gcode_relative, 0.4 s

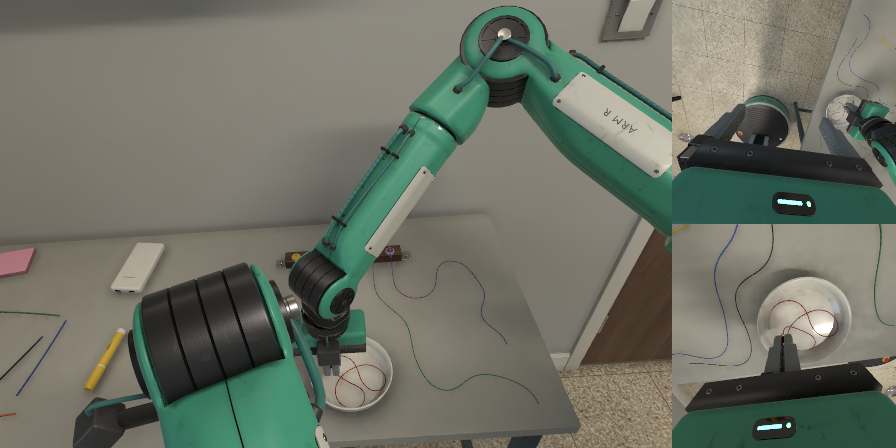R 571 -367 53, 1 -1 -100, -100 0 -1, 3. L 617 -120 295, 0 0 -100, 0 -100 0, 110. Camera 540 36 722, 1 -75 -66, -100 4 -6

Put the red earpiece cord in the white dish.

T1 G91 G1 X-19.1 Y8.1 Z-26.7 A0.0 B0.0 C0.0 S0.0
T2 G91 G1 X-0.2 Y0.7 Z0.2
